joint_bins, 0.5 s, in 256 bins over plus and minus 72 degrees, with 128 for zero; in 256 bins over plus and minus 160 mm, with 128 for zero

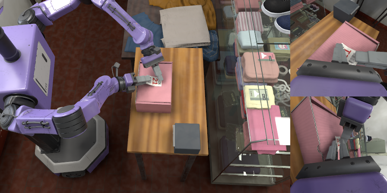R joints 123 22 43 120 -3 65 29, 577 -31 120, 89 28 -36, 39 -7 92, 12. L joints 107 23 59 78 -22 -31 137, 640 -27 115, 30 -72 -62, -93 -36 -4, 0. Torso joints 660. Camera 559 -689 1196, 0 47 -88, 100 -9 -5

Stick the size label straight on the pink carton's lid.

129 128 128 130 129 129 128 33 128 128 128 128 128 128 128 1 128
